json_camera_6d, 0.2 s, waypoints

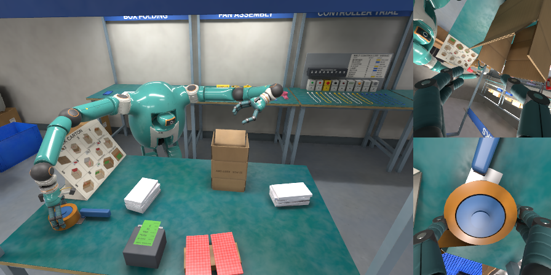R -623 338 933, 2 88 47, 37 43 -82, 102, tips 0 -63 146, 12 58 147, -12 56 146. L 175 -110 1135, -81 59 0, 48 67 -57, 67, tips 0 43 145, 12 -41 147, -12 -42 147. Base. Camera 765, -1 -89 -46
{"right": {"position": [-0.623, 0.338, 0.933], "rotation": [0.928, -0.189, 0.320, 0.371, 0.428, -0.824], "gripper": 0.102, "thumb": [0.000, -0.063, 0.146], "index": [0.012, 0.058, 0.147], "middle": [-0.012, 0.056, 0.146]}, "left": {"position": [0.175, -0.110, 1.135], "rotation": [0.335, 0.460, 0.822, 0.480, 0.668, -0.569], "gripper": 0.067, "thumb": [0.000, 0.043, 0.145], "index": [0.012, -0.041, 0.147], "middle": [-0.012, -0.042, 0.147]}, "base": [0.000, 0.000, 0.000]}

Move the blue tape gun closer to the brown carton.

{"right": {"position": [-0.623, 0.338, 0.933], "rotation": [0.928, -0.189, 0.320, 0.371, 0.428, -0.824], "gripper": 0.083, "thumb": [0.000, -0.032, 0.146], "index": [0.012, 0.034, 0.147], "middle": [-0.012, 0.033, 0.147]}, "left": {"position": [0.175, -0.110, 1.135], "rotation": [0.335, 0.460, 0.822, 0.480, 0.668, -0.569], "gripper": 0.066, "thumb": [0.000, 0.043, 0.145], "index": [0.012, -0.041, 0.147], "middle": [-0.012, -0.042, 0.147]}, "base": [0.000, 0.000, 0.000]}
